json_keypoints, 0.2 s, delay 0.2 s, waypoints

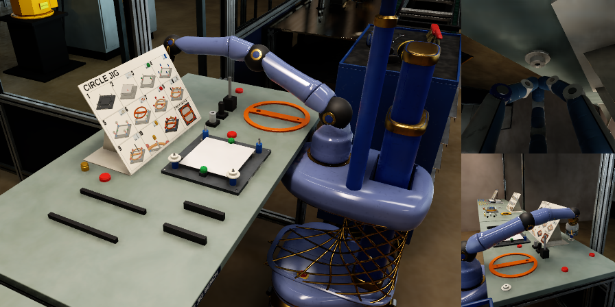R 778 152 49, 36 53 -77, -50 80 32, 0, tips 0 -7 147, 7 4 147, -6 4 148. Base. Camera -186 1346 747, 37 -77 -53, -90 -43 0
{"arm": {"points": [735.0, 87.5, 141.4, 782.7, 143.6, 46.2, 772.6, 159.6, 52.7], "thumb": [0.0, -7.3, 147.1], "index": [6.6, 3.7, 147.5], "middle": [-6.1, 3.6, 147.7]}, "base": [0.0, 0.0, 0.000]}

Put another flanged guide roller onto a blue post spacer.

{"arm": {"points": [736.7, 88.7, 134.8, 784.0, 143.8, 38.7, 773.6, 160.3, 45.2], "thumb": [0.0, -2.7, 145.3], "index": [0.3, 0.3, 144.7], "middle": [0.4, -0.8, 144.2]}}
